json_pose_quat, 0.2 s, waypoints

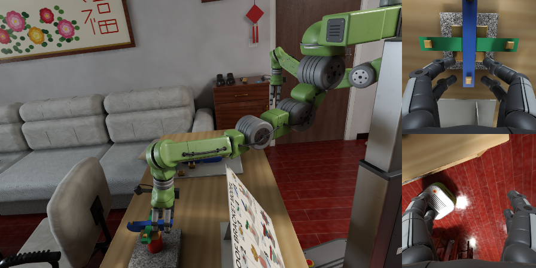R 635 40 249, 1 4 -100, 82 -58 -2, 126, tips 18 -74 147, 18 74 147, -18 74 147, -18 -74 147. L 7 818 136, 6 16 -99, 95 -31 1, 45, tips 18 30 147, 18 -31 147, -18 -31 147, -18 31 147. Base. Camera -640 800 705, 89 -20 -40, -26 -96 -12
{"right": {"position": [0.635, 0.040, 0.249], "rotation": [0.016, -0.888, -0.459, -0.013], "gripper": 0.126, "thumb": [0.018, -0.074, 0.147], "index": [0.018, 0.074, 0.147], "middle": [-0.018, 0.074, 0.147], "ring": [-0.018, -0.074, 0.147]}, "left": {"position": [0.007, 0.818, 0.136], "rotation": [0.048, -0.805, -0.587, -0.070], "gripper": 0.045, "thumb": [0.018, 0.030, 0.147], "index": [0.018, -0.031, 0.147], "middle": [-0.018, -0.031, 0.147], "ring": [-0.018, 0.031, 0.147]}, "base": [0.000, 0.000, 0.000]}

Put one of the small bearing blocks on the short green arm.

{"right": {"position": [0.635, 0.041, 0.249]}, "left": {"position": [0.008, 0.818, 0.155], "gripper": 0.046, "thumb": [0.018, 0.031, 0.147], "middle": [-0.018, -0.030, 0.147]}}
